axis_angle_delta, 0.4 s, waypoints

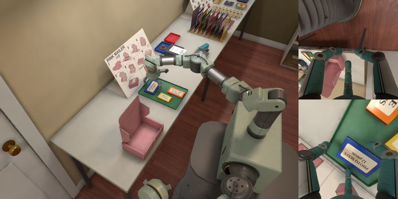R 596 -471 37, -3 -29 -96, 8 95 -29, 102, tips 0 -59 147, 51 29 147, -51 29 147. L 318 264 175, 6 -37 -93, -16 91 -38, 35, tips 0 26 147, 23 -13 147, -22 -13 146. Base. Camera 228 570 1105, 24 -62 -75, -93 -36 0

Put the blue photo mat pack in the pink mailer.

right position: 0.0 0.1 -1.2; rotation: 0.00 -0.85 0.53 0.1; gripper: 10.2; thumb: 0.0 0.0 0.0; middle: 0.0 0.0 0.0
left position: 0.0 0.0 0.0; gripper: 3.6; thumb: 0.0 0.0 0.0; index: 0.0 0.0 0.0; middle: 0.0 0.0 0.0
base: 0.0 0.0 0.0
